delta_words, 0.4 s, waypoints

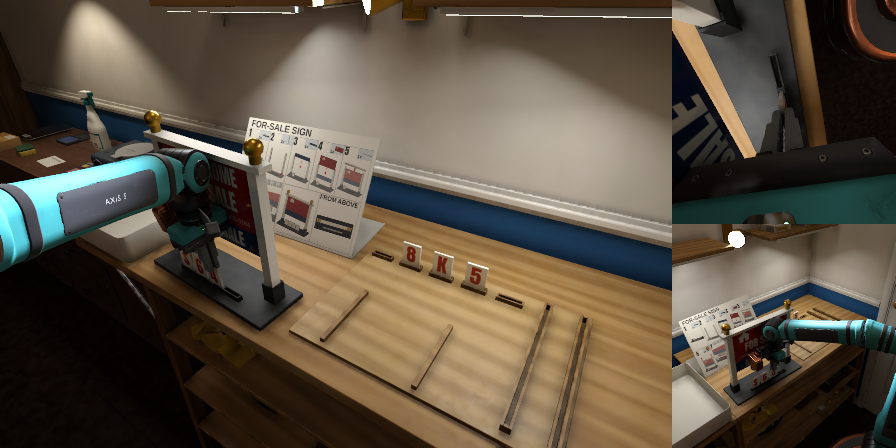R -287 518 701, 4 100 5, -62 7 -78, 5. Base. Camera 600, -2 52 85, 100 4 0

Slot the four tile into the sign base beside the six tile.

R down 1 tipaway 0 open 25 B500500500
